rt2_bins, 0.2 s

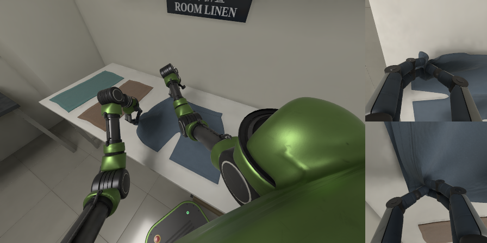R 746 -430 885, 6 3 -100, -38 93 0, 0, tips 0 -3 140, 12 7 143, -12 9 144. L 654 -102 920, 5 3 -100, 36 -93 -1, 0, tips 0 7 141, 12 -9 144, -12 -9 144. Base. Head -35 50. Camera 99 -46 1490, 52 -37 -77, -57 -82 0

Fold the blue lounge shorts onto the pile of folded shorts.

0 125 126 133 131 124 131 255 128 128 128 128 128 128 128 128 128 116 122 140 130 125 124 254 128 128 128 128 128 128 128 128 128 128 128 128 128 128
